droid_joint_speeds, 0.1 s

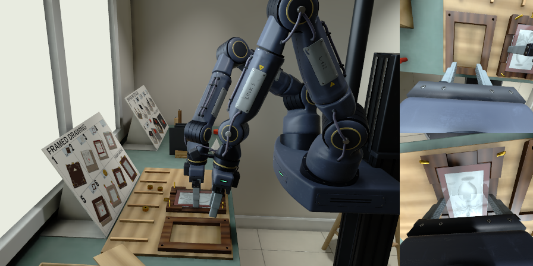R joints -27 68 4 86 -34 40 58, 453 57 34, 0 0 -100, 1 100 0, 104. L joints -15 33 -27 126 -31 10 21, 401 250 102, 20 3 -98, 0 -100 -3, 46. Torso joints 540. Base. Camera 422 1007 549, 3 -95 -30, -100 -3 2

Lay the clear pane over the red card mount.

[0.00, 0.00, 0.00, -0.01, 0.01, 0.02, -0.01, 0.00, 0.00, 0.00, 0.00, 0.00, 0.00, 0.00, 0.00, 0.58, 0.000, 0.000, 0.000, 0.00]
